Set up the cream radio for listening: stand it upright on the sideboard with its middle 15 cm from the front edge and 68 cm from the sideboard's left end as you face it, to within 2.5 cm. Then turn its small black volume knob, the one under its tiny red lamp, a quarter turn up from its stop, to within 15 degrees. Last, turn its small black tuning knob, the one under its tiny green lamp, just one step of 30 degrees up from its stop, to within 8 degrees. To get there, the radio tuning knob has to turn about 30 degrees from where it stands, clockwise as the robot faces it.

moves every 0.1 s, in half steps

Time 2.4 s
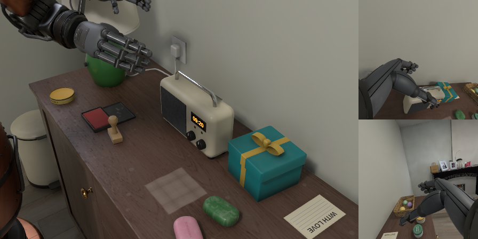C536 R483566394592539507518474405081t513490603i518589604m503590605r489590602e405501376 L467583495558539428423499437081t513510603i518411604m503411605r489410602e353531520

Rt500501500i500499500m500499500r500499500
R501502506497498500500t500512501i500488501m500488500r500488500
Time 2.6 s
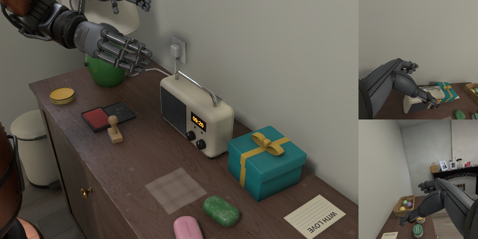C536 R483566394592539507518474405081t513490603i518589604m503589605r489590602e405501376 L467583495558539428423499437081t513510603i518411604m503411605r489410602e353531520

R503508512494492501500t500511501i500486501
R506516525489486502500t500514501i500487501m500488500r500489500
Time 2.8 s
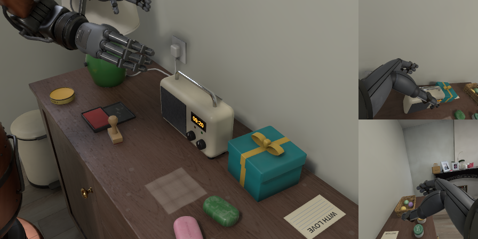C536 R484567397591540509522471407066t513500604i518577605m503579605r489579602e406501376 L467583495558539428423499437081t513510603i518411604m503411605r489410602e353531520

R509524537480478503500t500512500i500489500m500488500r500489500
R511530548478472503500t500512500i500490500m500488500r500488500
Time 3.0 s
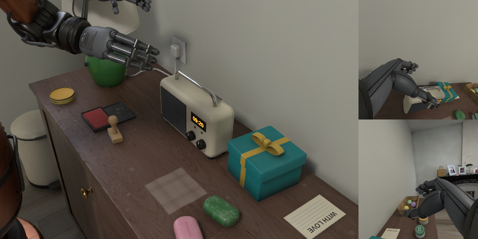C536 R485569400590541512528466410056t513505605i518573606m503575605r490575602e409502379 L467583495558539428423499437081t513510603i518411604m503411605r489410602e353531520

R511532551476472505500t500503500i500500499m500499500r500494500
R513532550476472505500t501514498i500493499m500496499r500494500
